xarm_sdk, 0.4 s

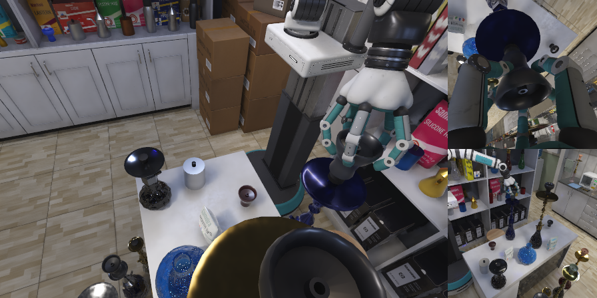R 391 660 613, 18 37 -91, 41 82 41, 65, tips 0 -35 145, 33 -11 146, 26 36 146, -24 35 145, -33 -11 145. Camera 733 839 929, -27 -61 -74, -94 35 5
arm.set_servo_cartesian([390.8, 660.2, 613.0, 155.8, -0.2, 153.5])
arm.set_gripper_position(350)
arm.move_thumb(0.0, -34.8, 144.9)
arm.move_index(33.5, -11.3, 145.7)
arm.move_middle(26.0, 36.2, 145.6)
arm.move_ring(-24.0, 34.7, 145.2)
arm.move_little(-33.1, -11.4, 145.3)

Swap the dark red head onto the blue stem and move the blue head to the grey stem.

arm.set_servo_cartesian([390.5, 660.1, 629.3, 155.9, -0.1, 153.5])
arm.set_gripper_position(269)
arm.move_thumb(0.0, -0.9, 125.7)
arm.move_index(-9.8, 3.3, 114.9)
arm.move_middle(-2.2, -4.3, 118.3)
arm.move_ring(3.6, -5.9, 117.1)
arm.move_little(8.7, 3.9, 116.5)
